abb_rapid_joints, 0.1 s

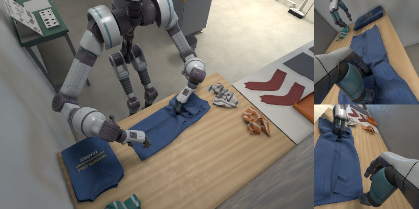R joints 41 51 -10 108 79 -82 -36, 630 -343 945, 1 0 -100, 50 87 0, 51, tips 21 22 153, 30 93 155, 6 93 155. L joints 34 26 -23 123 54 -88 -28, 518 64 854, 0 0 -100, -31 95 0, 54, tips 21 -21 153, 30 -95 154, 6 -95 154. Torso joints 491. Base. Camera 1043 -495 1971, -46 32 -83, 57 82 0
T_ROB_R: MoveAbsJ [41.0,50.8,-9.8,108.0,78.8,-82.0,-35.7], vmax, fine, tool0;
T_ROB_R: g_MoveTo 50.7;
T_ROB_R: Set_thumb [21.2,22.3,153.2];
T_ROB_R: Set_index [29.6,93.4,154.6];
T_ROB_R: Set_middle [5.6,93.2,154.5];
T_ROB_L: MoveAbsJ [34.0,26.5,-23.2,123.4,53.6,-88.2,-28.4], vmax, fine, tool0;
T_ROB_L: g_MoveTo 53.7;
T_ROB_L: Set_thumb [21.3,-20.7,153.0];
T_ROB_L: Set_index [30.0,-94.8,154.4];
T_ROB_L: Set_middle [6.1,-94.8,154.3];
Set_torso [490.5];
Set_base [0.0,0.0,0.0];

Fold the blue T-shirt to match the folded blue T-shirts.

T_ROB_R: g_MoveTo 51.0;
T_ROB_R: Set_thumb [21.1,22.4,153.2];
T_ROB_R: Set_index [29.6,94.0,154.7];
T_ROB_R: Set_middle [5.8,93.8,154.2];
T_ROB_L: g_MoveTo 45.1;
T_ROB_L: Set_thumb [21.3,-25.3,153.0];
T_ROB_L: Set_index [30.0,-91.3,154.4];
T_ROB_L: Set_middle [6.1,-89.8,154.4];
Set_base [0.1,0.0,0.0];
